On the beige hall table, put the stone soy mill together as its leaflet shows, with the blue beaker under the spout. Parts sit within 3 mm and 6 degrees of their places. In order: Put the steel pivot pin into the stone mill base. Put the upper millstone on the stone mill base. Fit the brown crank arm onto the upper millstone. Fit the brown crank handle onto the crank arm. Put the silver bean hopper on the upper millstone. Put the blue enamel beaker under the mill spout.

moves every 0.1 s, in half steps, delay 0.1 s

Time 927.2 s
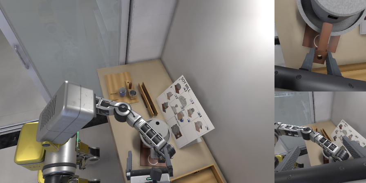C555 R524652292503542591597479507110e503693215 L556753317500598519600500499029e500700353

L501500502502500499500
hold
hold
L502500506
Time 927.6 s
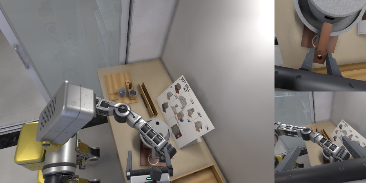C555 R523651292503542591597479507110e503693215 L556753317501598519600500498029e500700353

L500500513500502500500
L499500515
L500500511
L499502504
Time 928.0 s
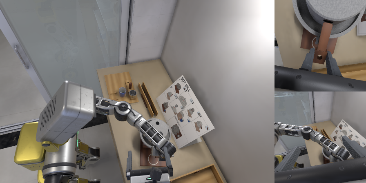C555 R524651292503542591597479507110e503693215 L556753319501598519600500497029e501700356

L501506502
L501502502496500501500
L501496502490500502500
L501494502489500500500
